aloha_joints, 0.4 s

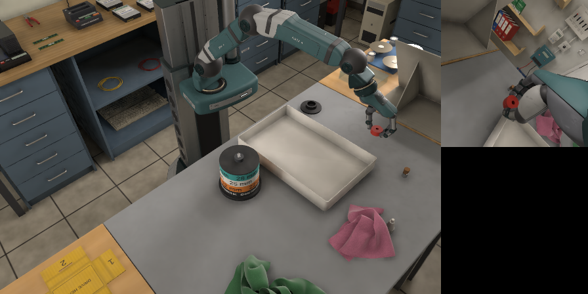R joints -19 37 64 43 0, 719 244 119, 1 0 -100, 95 33 1, 27, tips 15 25 124, 21 67 125, 4 67 125. Torso joints 468. Base. Camera 1242 -551 930, -63 31 -71, 49 87 -7
[-0.333, 0.637, 1.109, 0.742, 0.000, 0.28, 0.015, 0.025, 0.124, 0.021, 0.067, 0.125, 0.004, 0.067, 0.125, 0.468, 0.000, 0.000, 0.000]

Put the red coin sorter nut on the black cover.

[-0.222, 0.484, 1.214, 0.794, -0.002, 0.12, 0.016, 0.038, 0.121, 0.021, 0.059, 0.123, 0.004, 0.061, 0.123, 0.468, 0.000, 0.000, 0.000]
